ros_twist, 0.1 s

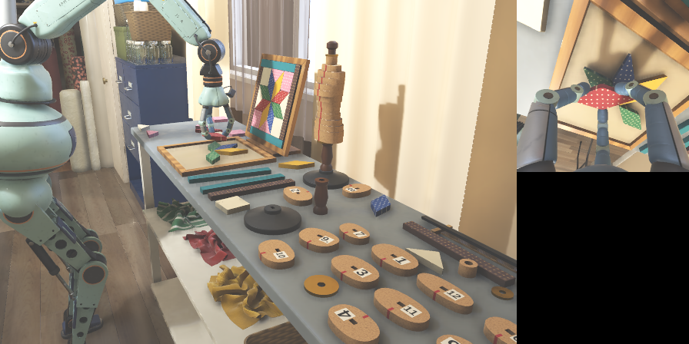R 479 -266 59, 0 0 -100, -3 -100 0, 44, tips 0 -30 147, 25 14 147, -27 15 147. Base. Camera 25 -1521 394, 41 85 -33, 90 -44 -1

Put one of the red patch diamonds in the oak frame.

twist: {linear: {x: -0.019, y: -0.235, z: -0.033}, angular: {x: -0.01, y: 0.02, z: -0.31}}
gripper: {position: 0.029}
thumb: {thumb_x: 0.000, thumb_y: 0.000, thumb_z: 0.000}
index: {index_x: 0.006, index_y: 0.014, index_z: -0.001}
middle: {middle_x: 0.000, middle_y: 0.000, middle_z: 0.000}
cmd_vel: {linear: {x: 0.000, y: 0.000}, angular: {z: 0.00}}
